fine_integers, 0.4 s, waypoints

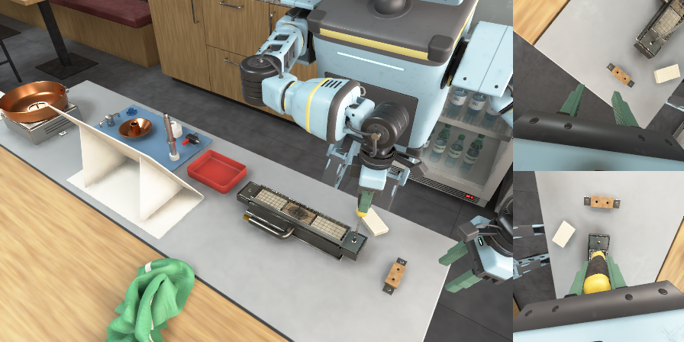R 413 135 198, -1 0 -100, 95 31 -1, 29. L 458 345 153, 16 -34 -93, -90 -44 1, 51. Base. Camera 1013 268 802, -60 -44 -67, -58 82 -1
41285,13495,19800,-18470,-25340,34,2914,45790,34451,15257,24601,-15268,4736,5052,0,0,0

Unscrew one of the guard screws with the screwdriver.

41281,13502,19315,-7853,-30384,40,32,45794,34447,15248,24600,-15267,4734,5052,-5,2,-1
